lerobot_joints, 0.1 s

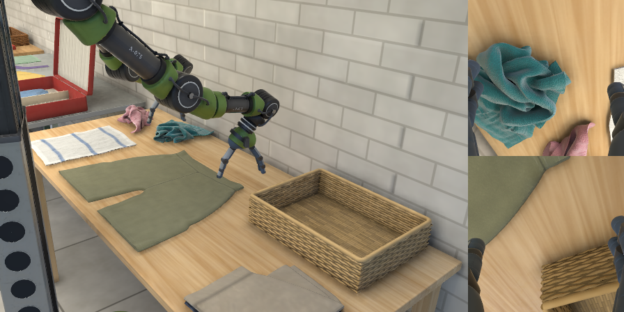R joints -23 40 39 16 -116 25, 567 12 116, 0 0 -100, 100 0 0, 126, tips 0 -75 146, 12 74 147, -12 74 147. L joints 41 32 54 -28 -115 -46, 442 594 114, 0 0 -100, -100 0 0, 126, tips 0 75 145, 12 -74 147, -12 -74 147. Torso joints 760. Base. Camera 71 -1267 777, 32 86 -41, 94 -34 2
{"right_j1.pos": -22.6, "right_j2.pos": 40.4, "right_j3.pos": 39.1, "right_j4.pos": 16.0, "right_j5.pos": -116.1, "right_j6.pos": 24.9, "right_grip.pos": 100, "right_thumb_x.pos": 0.0, "right_thumb_y.pos": -74.8, "right_thumb_z.pos": 145.6, "right_index_x.pos": 11.5, "right_index_y.pos": 73.6, "right_index_z.pos": 146.8, "right_middle_x.pos": -11.5, "right_middle_y.pos": 73.6, "right_middle_z.pos": 146.8, "left_j1.pos": 40.8, "left_j2.pos": 31.8, "left_j3.pos": 53.9, "left_j4.pos": -27.6, "left_j5.pos": -115.2, "left_j6.pos": -46.1, "left_grip.pos": 100, "left_thumb_x.pos": 0.0, "left_thumb_y.pos": 75.2, "left_thumb_z.pos": 145.4, "left_index_x.pos": 11.5, "left_index_y.pos": -74.1, "left_index_z.pos": 146.5, "left_middle_x.pos": -11.5, "left_middle_y.pos": -74.1, "left_middle_z.pos": 146.5, "t1.pos": 760.1, "forward.pos": 0.0, "left.pos": 0.0, "turn_left.pos": 0.0}

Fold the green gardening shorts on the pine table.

{"right_j1.pos": -22.6, "right_j2.pos": 40.6, "right_j3.pos": 38.6, "right_j4.pos": 15.9, "right_j5.pos": -116.0, "right_j6.pos": 24.9, "right_grip.pos": 100, "right_thumb_x.pos": 0.0, "right_thumb_y.pos": -74.8, "right_thumb_z.pos": 145.6, "right_index_x.pos": 11.5, "right_index_y.pos": 73.6, "right_index_z.pos": 146.8, "right_middle_x.pos": -11.5, "right_middle_y.pos": 73.6, "right_middle_z.pos": 146.8, "left_j1.pos": 40.8, "left_j2.pos": 31.9, "left_j3.pos": 53.7, "left_j4.pos": -27.6, "left_j5.pos": -115.2, "left_j6.pos": -46.1, "left_grip.pos": 100, "left_thumb_x.pos": 0.0, "left_thumb_y.pos": 75.2, "left_thumb_z.pos": 145.4, "left_index_x.pos": 11.5, "left_index_y.pos": -74.1, "left_index_z.pos": 146.5, "left_middle_x.pos": -11.5, "left_middle_y.pos": -74.1, "left_middle_z.pos": 146.5, "t1.pos": 760.1, "forward.pos": 0.0, "left.pos": 0.0, "turn_left.pos": 0.0}
